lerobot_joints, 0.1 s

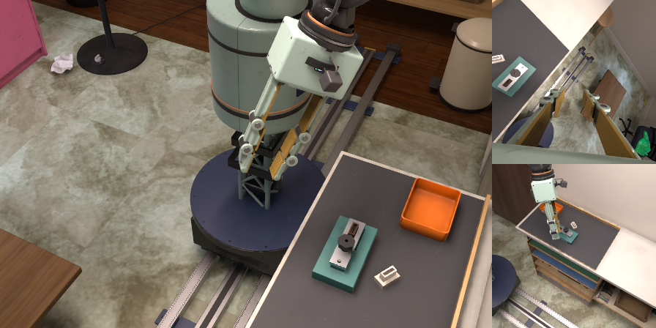R joints 54 23 132 -59 28 57, 263 -558 275, -24 -36 -90, -79 -46 40, 48. Torso joints 160. Base. Camera 546 -1182 976, -31 62 -72, 90 44 -1
{"j1.pos": 54.2, "j2.pos": 23.3, "j3.pos": 131.7, "j4.pos": -59.1, "j5.pos": 28.4, "j6.pos": 57.2, "grip.pos": 27, "t1.pos": 159.7, "forward.pos": 0.0, "left.pos": 0.0, "turn_left.pos": 0.0}

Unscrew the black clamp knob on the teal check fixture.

{"j1.pos": 54.0, "j2.pos": 24.2, "j3.pos": 129.4, "j4.pos": -48.5, "j5.pos": 26.9, "j6.pos": 71.5, "grip.pos": 27, "t1.pos": 159.7, "forward.pos": 0.0, "left.pos": -0.2, "turn_left.pos": 0.0}
